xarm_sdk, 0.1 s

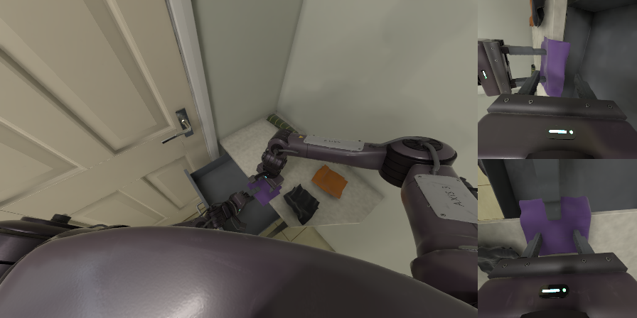R 434 -67 815, 0 0 -100, 71 71 0, 62. L 386 -20 795, 67 -67 -34, -24 24 -94, 70. Base. Head 9 57. Camera 123 11 1487, 53 8 -84, 15 -99 0
right.set_servo_cartesian([433.7, -67.4, 814.8, 180.0, 0.1, 135.0])
right.set_gripper_position(481)
left.set_servo_cartesian([385.6, -20.2, 794.8, -109.6, 0.0, -134.9])
left.set_gripper_position(539)
base.move(0.0, 0.0, 0.0)
head.move(8.7, 57.2)

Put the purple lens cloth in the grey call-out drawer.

right.set_servo_cartesian([433.6, -67.4, 813.4, 180.0, 0.0, 135.0])
left.set_servo_cartesian([396.2, -30.7, 795.6, -109.8, 0.0, -135.0])
